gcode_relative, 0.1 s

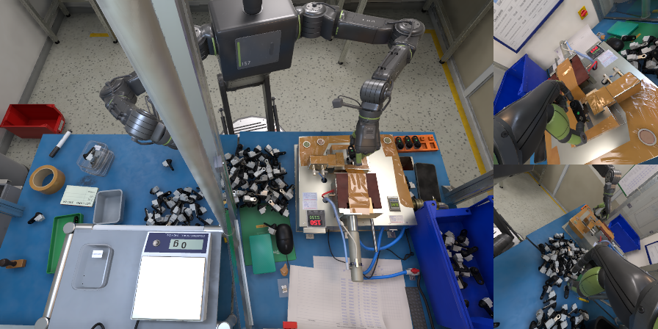R 431 -282 237, 3 0 -100, 7 100 0, 6, tips 15 32 124, 15 62 125, 6 44 74, -10 40 66, -21 38 59. L 529 223 162, -2 1 -100, -97 25 2, 31, tips 16 -14 110, 16 -76 107, 7 -45 65, -10 -42 58, -22 -41 52. Base. Camera 862 -201 1014, -41 7 -91, 23 97 -3

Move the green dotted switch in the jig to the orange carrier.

T1 G91 G1 X0.0 Y0.0 Z0.0 A0.0 B0.0 C0.0 S5.5
T2 G91 G1 X0.0 Y0.4 Z0.8 A0.0 B0.0 C0.0 S16.6
